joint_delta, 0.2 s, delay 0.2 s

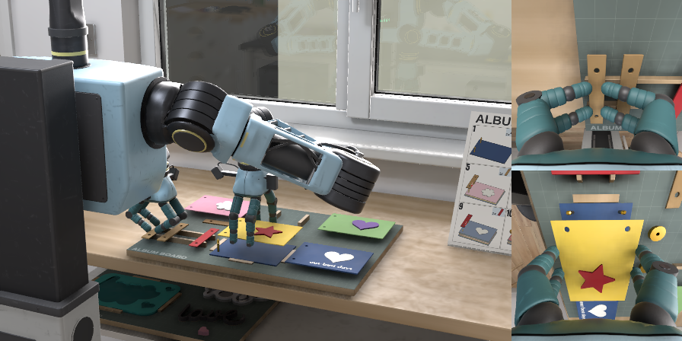R joints 40 57 -54 129 -116 99 -119, 362 -199 868, 1 0 -100, 100 1 1, 102, tips 19 -58 132, 19 60 131, -19 60 131, -19 -58 131. L joints 55 25 -80 110 -121 95 -9, 359 30 822, 0 0 -100, 0 -100 0, 9, tips 19 13 109, 19 -13 109, -19 -13 109, -19 13 109. Torso joints 686. Base. Camera -1130 -885 1513, 87 40 -30, 41 -91 -1

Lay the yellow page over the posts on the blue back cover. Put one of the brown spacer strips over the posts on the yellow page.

R492501493496492491495485t500506501i500491502m500491502r500508502 L500500500500500500500491t500497498i500504497m500504497r500496497 B500500500
